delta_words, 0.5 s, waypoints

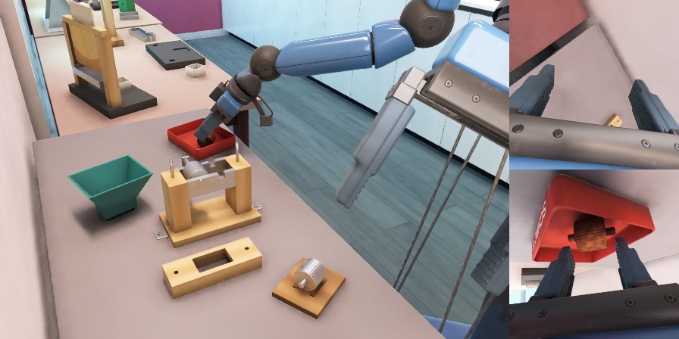R -122 454 951, -65 74 14, -21 0 -98, 52. L 107 183 229, -50 81 -30, -85 -40 34, 94. Base. Camera 504, 0 51 86, 100 1 0

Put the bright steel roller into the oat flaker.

R right 14 up 35 near 10 cw 1 L right 0 B500500500
